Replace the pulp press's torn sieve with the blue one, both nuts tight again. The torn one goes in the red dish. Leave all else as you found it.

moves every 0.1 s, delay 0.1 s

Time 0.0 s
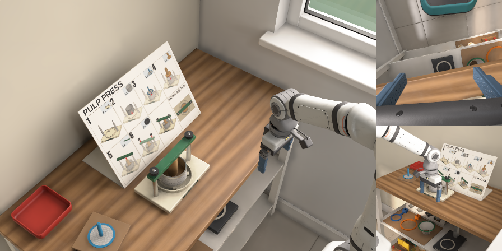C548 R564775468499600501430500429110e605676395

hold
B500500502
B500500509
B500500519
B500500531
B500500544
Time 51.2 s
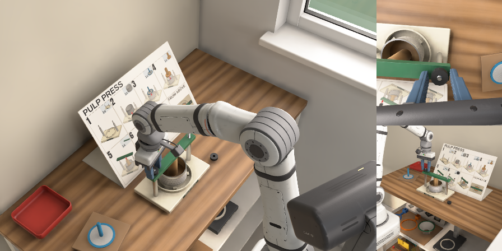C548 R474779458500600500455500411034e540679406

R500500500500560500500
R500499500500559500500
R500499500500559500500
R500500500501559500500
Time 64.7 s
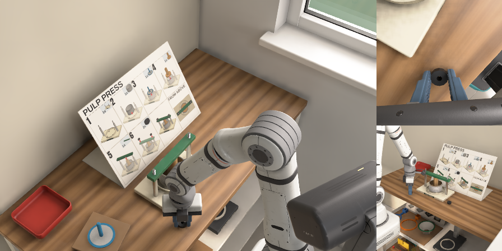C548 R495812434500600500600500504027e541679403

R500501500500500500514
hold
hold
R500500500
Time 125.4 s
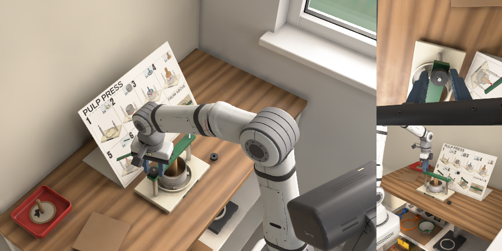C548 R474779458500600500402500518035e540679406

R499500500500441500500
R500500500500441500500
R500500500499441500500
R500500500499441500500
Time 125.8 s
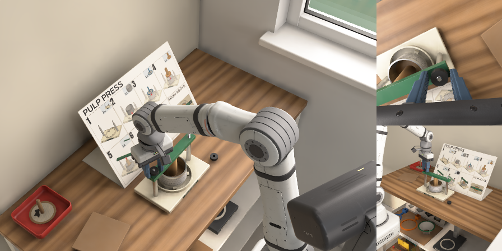C548 R474779458500600500424500435035e540679407

R500500500500441500500
R501500500500440500500
R500499500500440500500
R500500500499441500500
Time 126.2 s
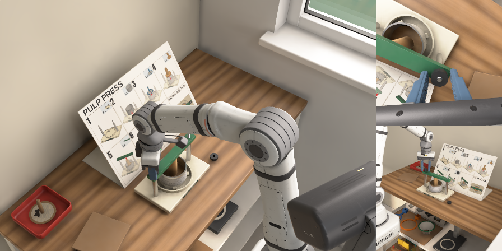C548 R474779458500600500493500400035e540679407

R500500500499441500500
R500500500500441500500
R500499500500441500500
R500499500499441500500
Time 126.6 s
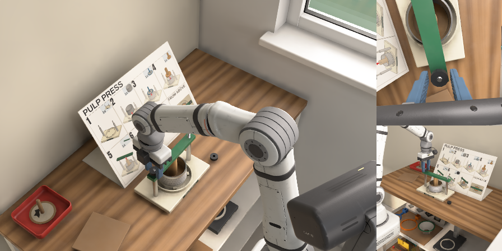C548 R474779458500600500580500440035e540679407

R500500500499441500500
R500500500500441501500
R500500500500440501500
R501500500499445500483
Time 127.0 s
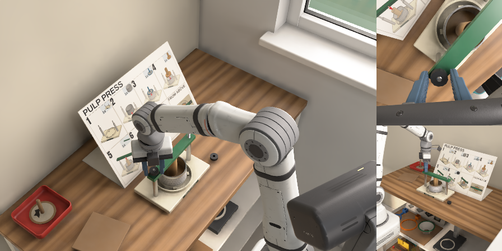C548 R474779458500600500597500525035e540679407

R500500500499466500500
R500500500500488500500
hold
hold
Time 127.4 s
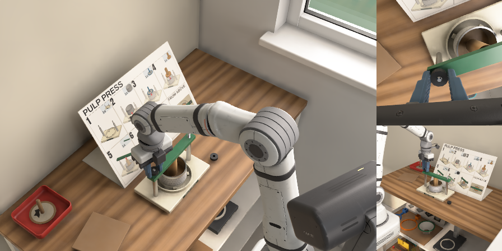C548 R474779458500600500578500563027e540679407

hold
R501500500500504500500
R501500500500525500500
R501500500501547500500
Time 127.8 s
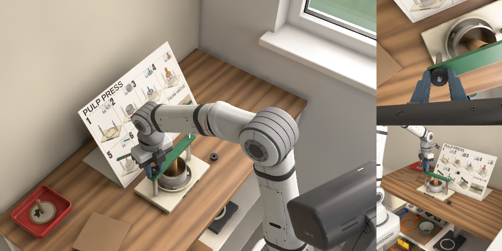C548 R474779458500600500582500557027e540679407

R501500500501557500500
R501500500501560499500
R501501500500560499500
R500501500500559499500
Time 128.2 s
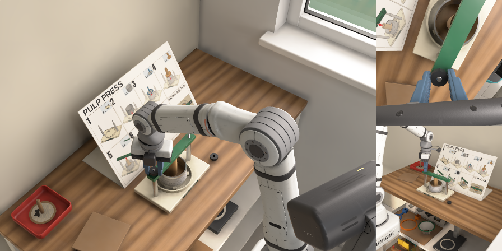C548 R474779458500600500597500475027e540679407

R500501500500559499500
R500501500500559499500
R500501500500559499500
R500501500500559499500
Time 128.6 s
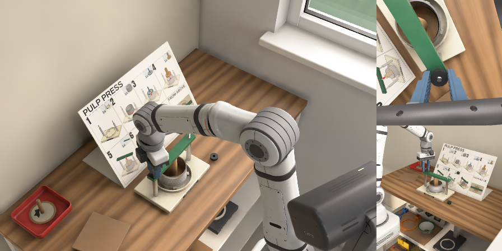C548 R474779458499600500542500409027e540679407

R500501500500560499500
R500501500500560499500
R500500500500559499500
R500500500501559499500
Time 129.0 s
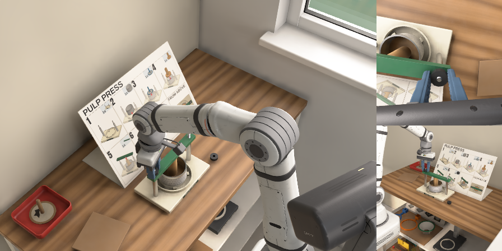C548 R474779458500600500465500406027e540679407

R500500501501559500500
R500500501501559500500
R500500501501559499500
R500500501501560499500
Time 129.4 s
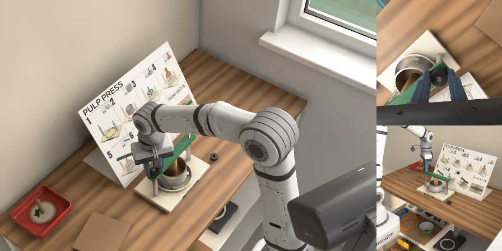C548 R474779458500600499402499479027e540679407

R500500501501560499500
R500500501501559499500
R501500501501559499500
R501500501501559499500
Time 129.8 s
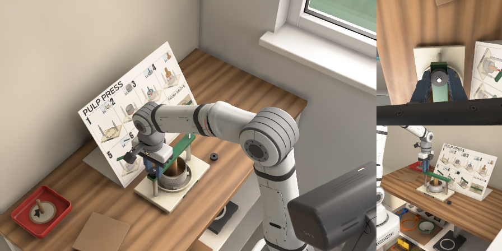C548 R474779458500600500423500564027e540679407

R501500501501559499500
R501500501501559499500
R501500500501559500500
R501500500501555500500
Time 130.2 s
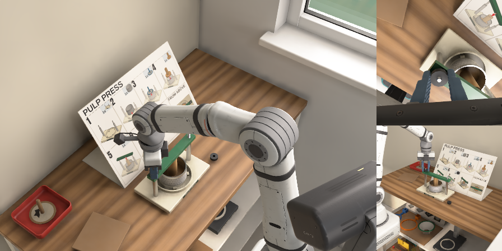C548 R474779458500600500490500600027e540679407

R501500500500535500500
hold
hold
R501500500500500499500
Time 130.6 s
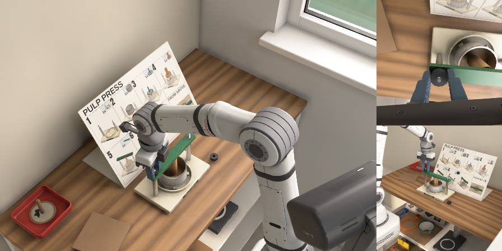C548 R474779458499600500543501591027e540679407

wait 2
R501500500501500500510
R501500500501500500508
hold
R501500500500499499500
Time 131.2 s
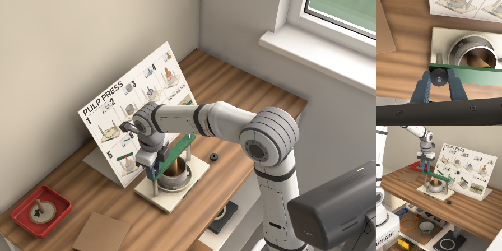C548 R474779458499600500543500590027e540679407

hold
hold
R500499500500496500500
R500499500500476500500
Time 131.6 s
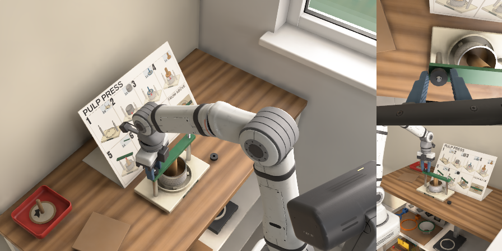C548 R474779458500600500542500591035e540679407

R500500500500455500500
R499500500500445500500
R500500500499443500500
R500500500499443500500
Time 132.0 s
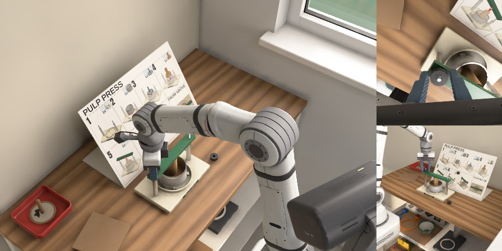C548 R474779458500600500487500599035e540679407

R500500500499443500500
R500500500500443500500
R500500500500443501500
R500499500499443500500
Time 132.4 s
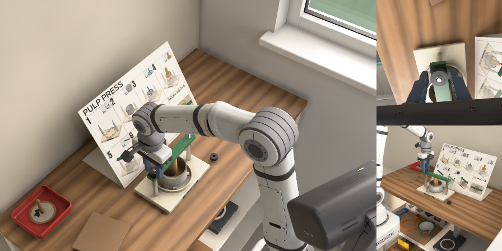C548 R474779458500600500416500555035e540679407

R500499500499444500500
R500500500499444500500
R501500500500443500500
R500500500500443500500
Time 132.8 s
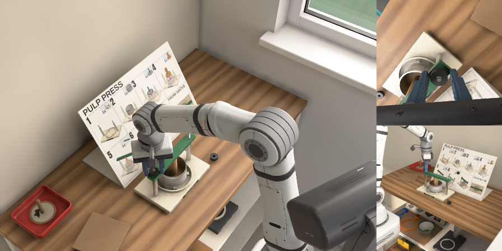C548 R474779458500600500404500473035e540679407

R500500500499443500500
R500500500499443500500
R500500500500443500500
R500500500500443500500
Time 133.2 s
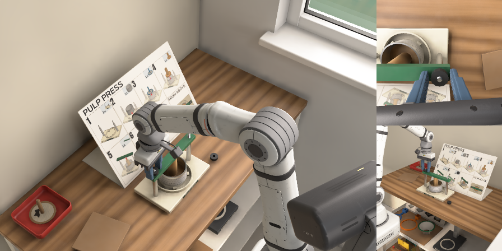C548 R474779458500600499458500409035e540679407

R500500500500443500500
R500500500499443500500
R500499500499443500500
R500499500500443500500
